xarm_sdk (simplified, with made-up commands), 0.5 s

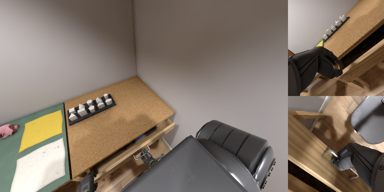R 285 -157 703, 99 1 -14, -14 1 -99, 0, tips 13 40 102, 18 43 106, 5 39 104, -10 42 100, -22 46 91. L 279 154 831, 17 0 -99, -99 0 -17, 22, tips 12 -22 105, 18 -56 105, 3 -57 105, -11 -57 102, -23 -59 92. Base. Camera 116 -44 1496, 58 -38 -72, -55 -84 0
right.set_servo_cartesian([285.4, -157.2, 702.5, -98.1, 0.4, -89.5])
right.set_gripper_position(0)
right.move_thumb(12.9, 39.7, 101.7)
right.move_index(17.8, 42.7, 105.6)
right.move_middle(5.3, 39.3, 103.9)
right.move_ring(-9.9, 42.0, 100.5)
right.move_little(-22.1, 45.9, 91.0)
left.set_servo_cartesian([279.4, 153.7, 830.8, -170.1, -0.2, -89.9])
left.set_gripper_position(227)
left.move_thumb(12.3, -22.4, 104.5)
left.move_index(17.6, -56.3, 104.9)
left.move_middle(3.0, -56.7, 105.4)
left.move_ring(-10.7, -56.8, 102.2)
left.move_little(-23.2, -58.7, 91.7)
base.move(0.0, 0.0, 0.0)

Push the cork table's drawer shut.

right.set_servo_cartesian([350.4, -158.7, 703.3, -98.4, 0.6, -90.8])
right.move_thumb(14.4, 51.7, 94.2)
right.move_index(16.8, 30.2, 100.1)
right.move_middle(3.2, 36.3, 102.4)
right.move_ring(-9.9, 41.1, 100.5)
right.move_little(-22.4, 46.0, 91.1)
left.set_servo_cartesian([279.6, 153.8, 830.7, -170.1, -0.2, -89.9])
left.set_gripper_position(229)
left.move_thumb(12.5, -22.4, 104.6)
left.move_index(17.6, -56.2, 104.9)
left.move_middle(3.0, -56.6, 105.4)
left.move_ring(-10.8, -56.2, 102.2)
left.move_little(-23.1, -59.0, 91.8)
base.move(0.1, 0.0, 0.0)
